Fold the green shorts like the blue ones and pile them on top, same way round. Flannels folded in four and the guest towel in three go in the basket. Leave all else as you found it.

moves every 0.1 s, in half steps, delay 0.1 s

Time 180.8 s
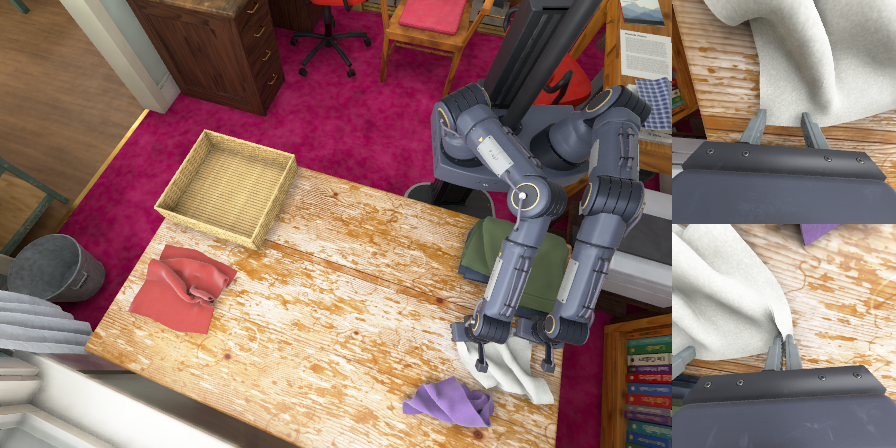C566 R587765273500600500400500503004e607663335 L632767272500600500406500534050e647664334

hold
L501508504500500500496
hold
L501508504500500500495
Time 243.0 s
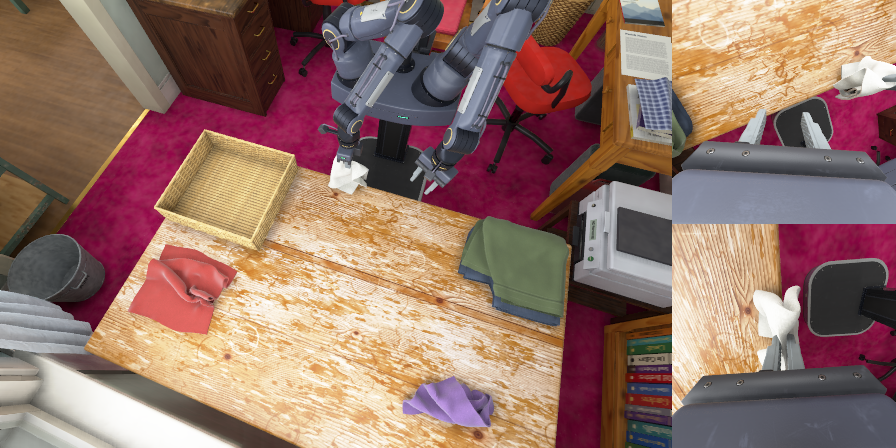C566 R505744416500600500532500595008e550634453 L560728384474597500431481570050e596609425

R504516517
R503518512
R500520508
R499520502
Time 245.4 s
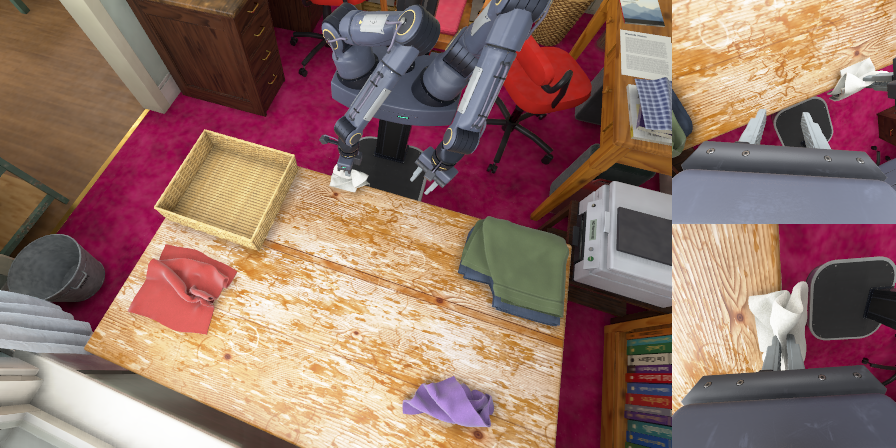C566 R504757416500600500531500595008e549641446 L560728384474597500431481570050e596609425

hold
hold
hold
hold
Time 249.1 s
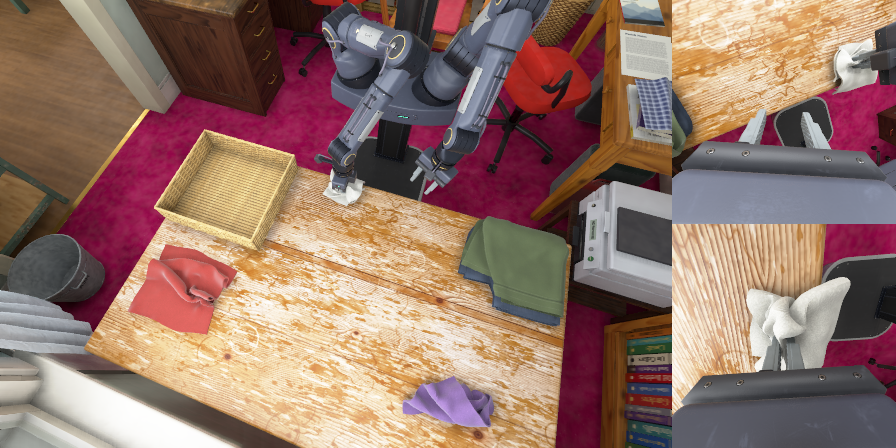C566 R499764402500600501532499595008e543652437 L561728384474597500431481570050e596609425

hold
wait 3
R498510499
R498504499
R497504497498500500508
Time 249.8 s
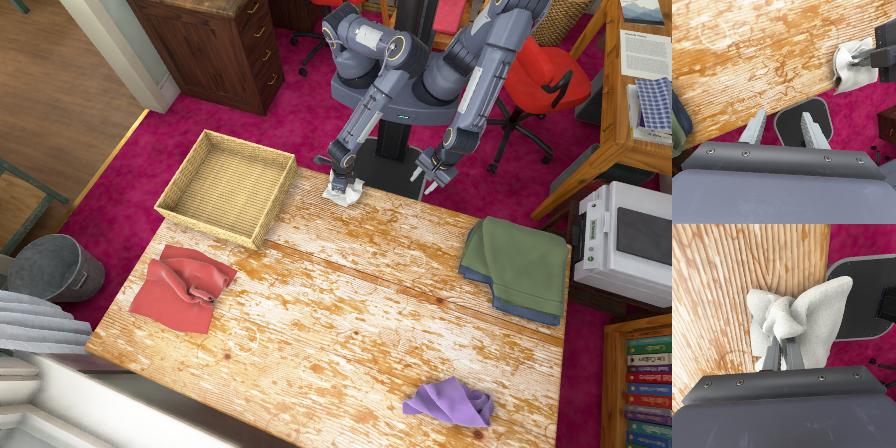C566 R499764401500600501532499595008e543652436 L561728384474597500431481570050e596609425

R497504495
R496504493498500500518
R495504489
R496506491500500500513
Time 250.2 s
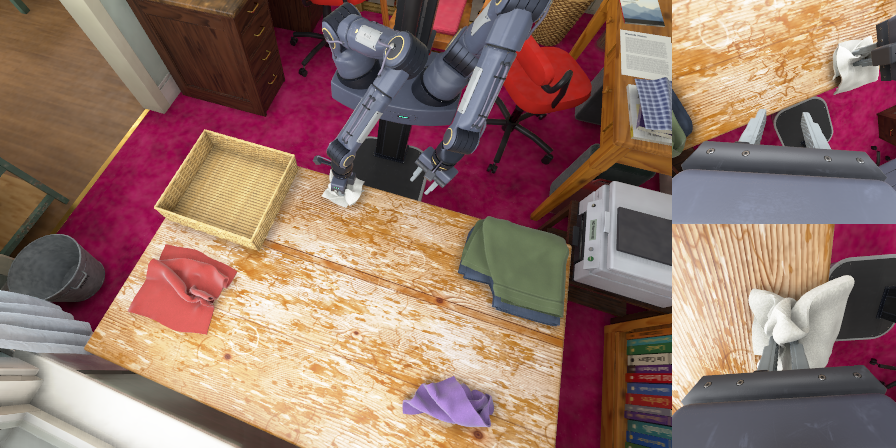C566 R498763400500600500532500595023e542652436 L560728384474597500431481570050e596609425

R496504491
R496504491500500500510
R493504489
R494504491500500500510
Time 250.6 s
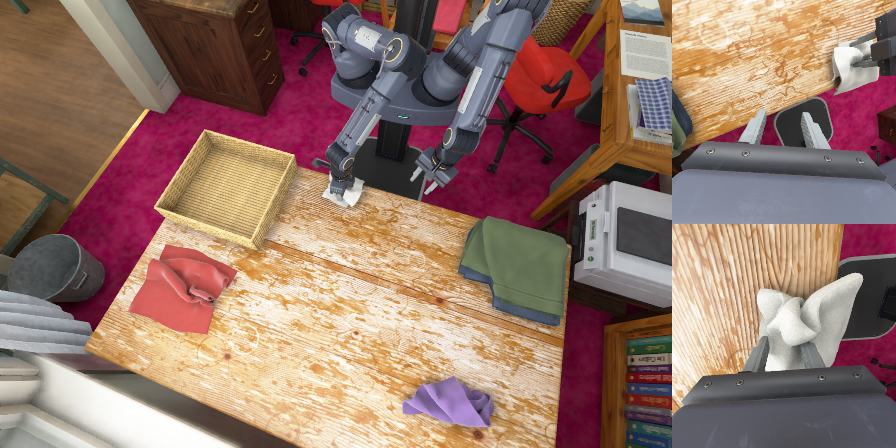C566 R498763397500600500532500595046e541653435 L560728384474597500431481570050e596608425

R495504489
R496504491498500500510
R495502489
R496504491500500500510
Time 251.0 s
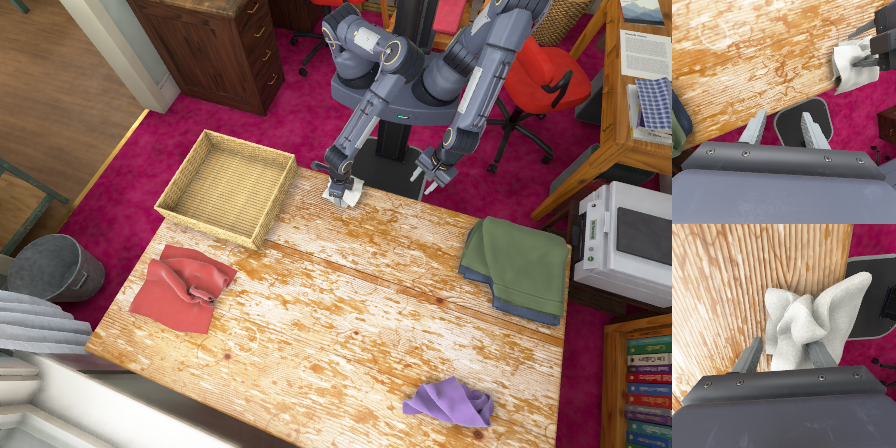C566 R497764395500600500532500595066e540654434 L560728384474597500431481570050e596608425

R493504489
R493504489500500500510
R495502487
R496506493498500500500
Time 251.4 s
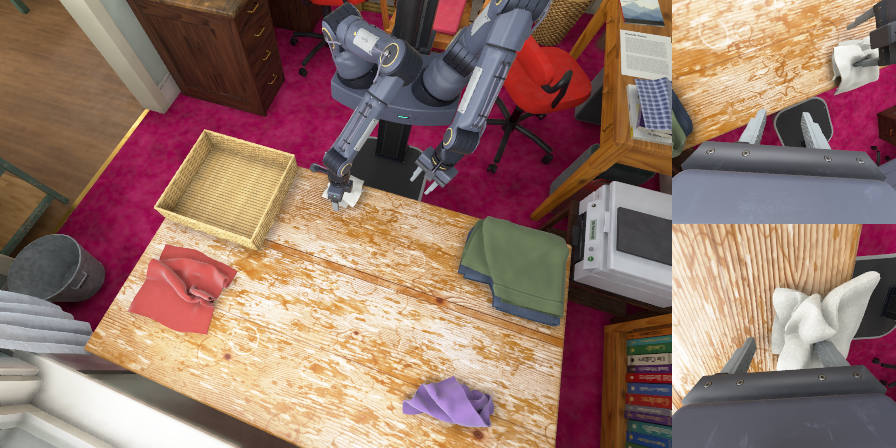C566 R496763392501600501532499595086e539655433 L560728384474597500431481570050e596608425

R497508497
R500510500
hold
hold
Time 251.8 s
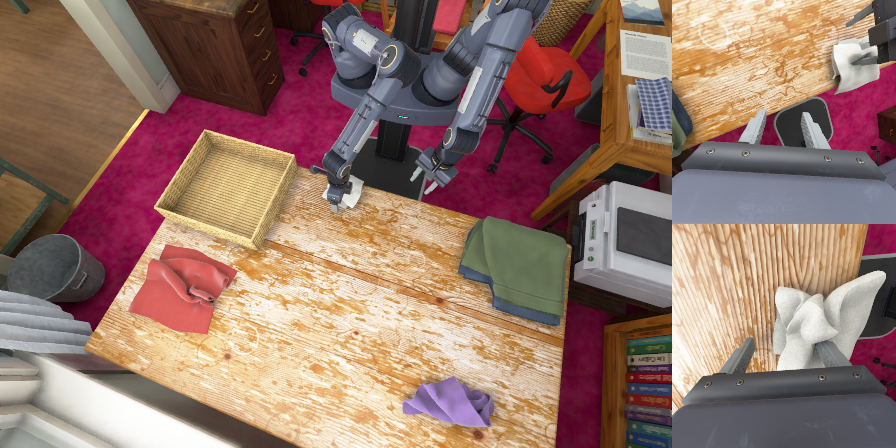C566 R496764392501600501532499595086e538655433 L560728384474597500431481570050e596608425

hold
hold
R498482500499498502497
R498464500497496503494
R500456500
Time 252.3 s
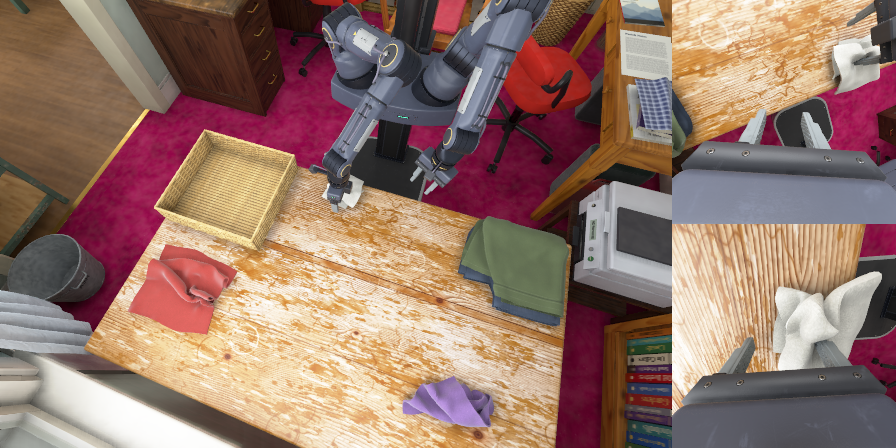C566 R496760391500600500530500595086e539653434 L560728383474597500431481570050e596609425

R499460504496494501491
R499464502498480500500
R499468504500468502497e501474512
R499470504500464502500e501476512
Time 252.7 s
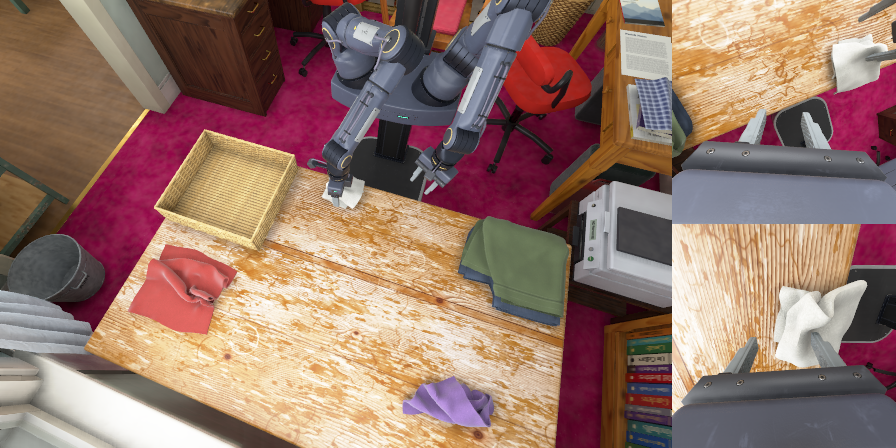C566 R496753392499600499521501598074e539648436 L560728384474597500431481570050e596608425

R500472506500464500496e497474511
R498474507500464500500e492474510
R498476507500462500497e492474510
R498478507502464500500
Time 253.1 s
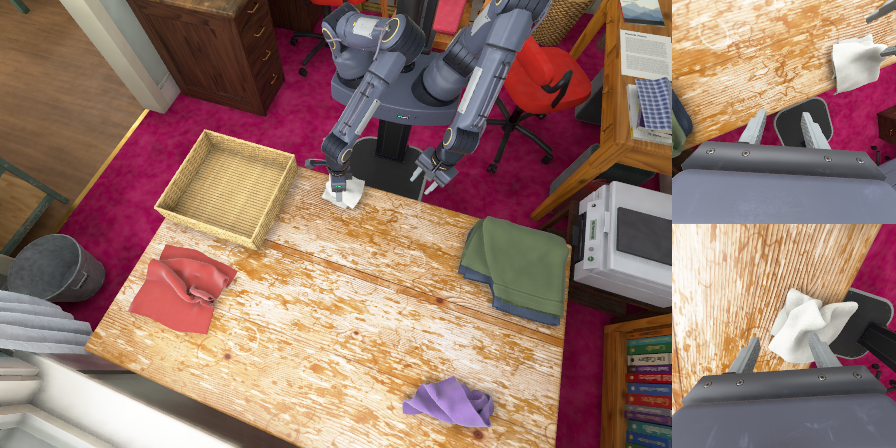C566 R495747392499600499494501600067e539642439 L560728384474597500431481570050e596609425

R498480507502464500497
R496484507500464500500
R496486509500464500496
R495490512500464500500
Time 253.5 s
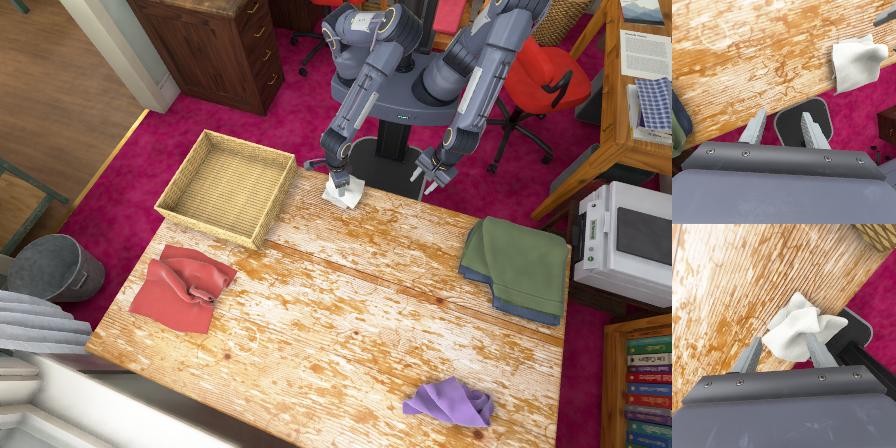C566 R495743394499600499467501594060e536637440 L560728384474597500431481570050e596608425

R494494510500466500500
R498498507500478500500
hold
hold
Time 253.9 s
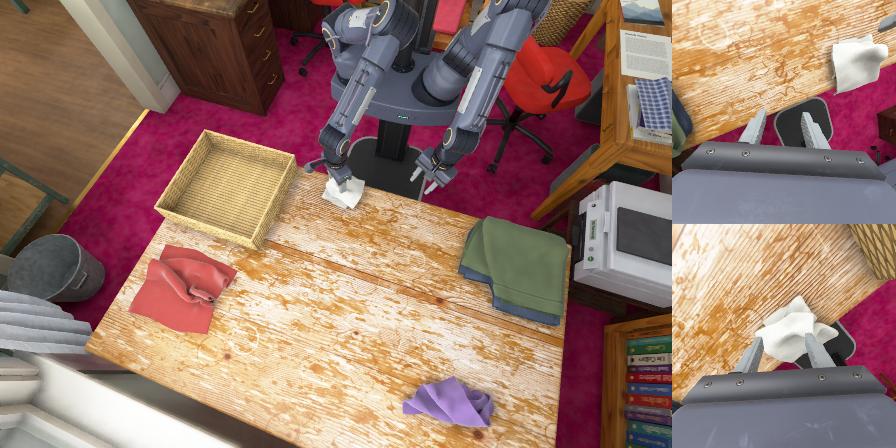C566 R494741395499600499449500586060e534633442 L560728384474597500431481570050e596608425

hold
B497497500
B487490500
B475481500
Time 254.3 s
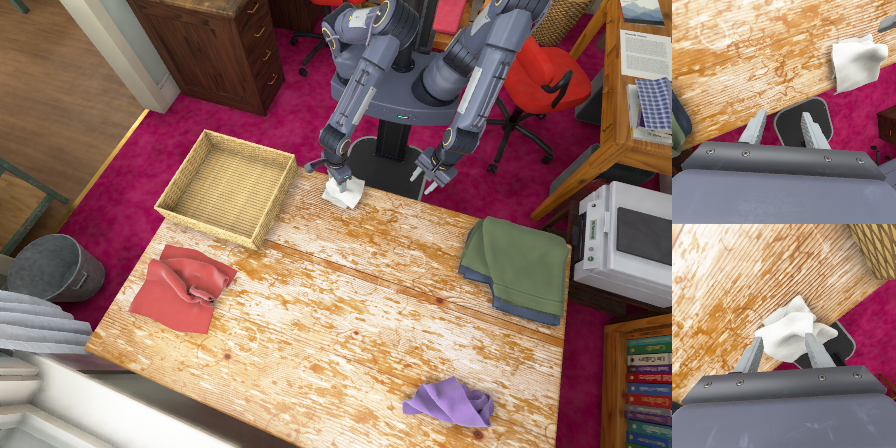C566 R494741396499600500449500586060e533633442 L560728384474596500431481570050e596608426

B464473499
L498498507498500499500 B459469499
B458468499
B465473499
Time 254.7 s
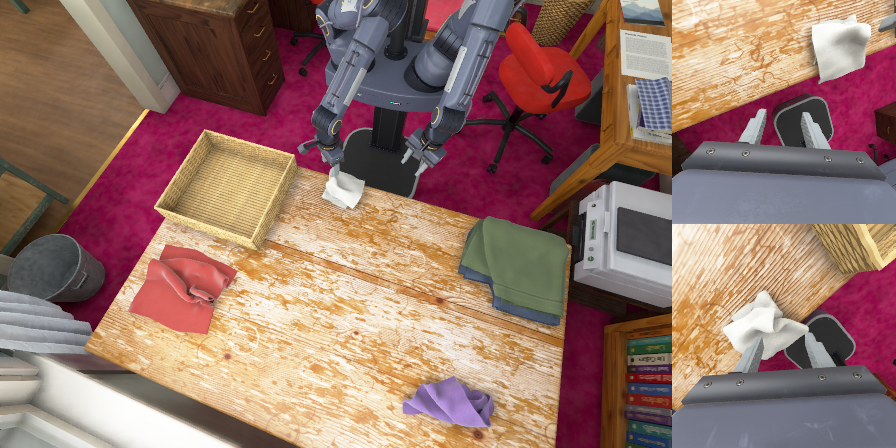C566 R488741415499600499449500586060e528633459 L554728404474597500431482570050e590608443

B474480500
R501504496 B486489500
hold
hold
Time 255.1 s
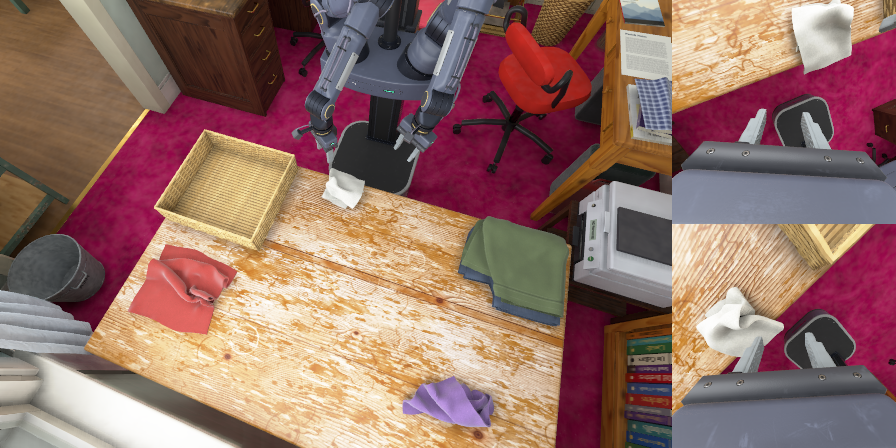C566 R484741426500600499449501586060e523634472 L550727415474597499431482570050e585609456

hold
hold
hold
L499500502
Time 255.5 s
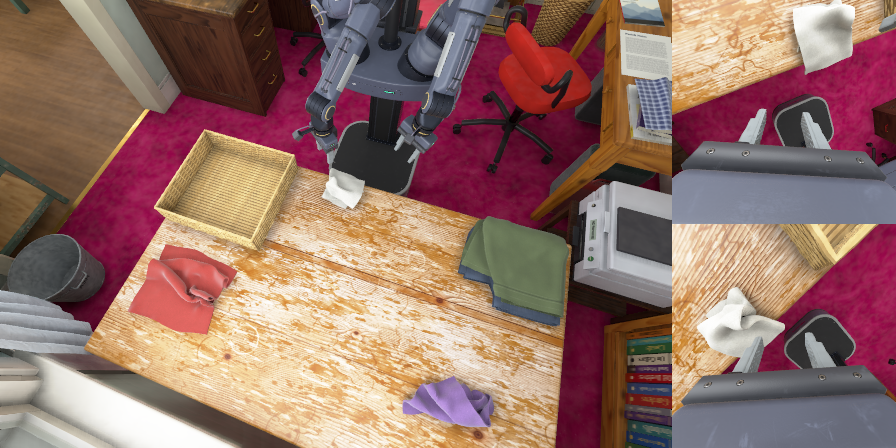C566 R484741425499600499449500586060e524633472 L550728414474597500431482570050e585608456

hold
hold
hold
R500502506497484503500 L495506505491508498503
R502502510496470507500 L491512506483516496504
